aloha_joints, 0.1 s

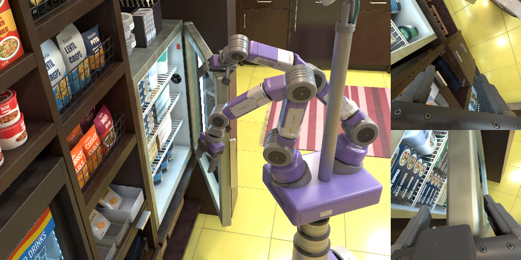R joints -78 56 7 31 -48 88 76, 281 349 722, 68 23 -70, 6 -96 -26, 94. L joints 54 -34 -14 140 -19 38 52, 97 450 449, 15 26 -95, -92 -32 -23, 71. Torso joints 246. Camera -1139 789 1437, 81 -20 -55, -28 -96 -6
[0.944, -0.587, -0.243, 2.447, -0.333, 0.662, 0.906, 0.76, -1.365, 0.981, 0.126, 0.547, -0.843, 1.532, 1.329, 1.00, 0.246]

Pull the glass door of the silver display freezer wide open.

[0.943, -0.587, -0.245, 2.446, -0.333, 0.663, 0.904, 0.76, -1.368, 0.981, 0.124, 0.556, -0.847, 1.524, 1.336, 1.00, 0.246]
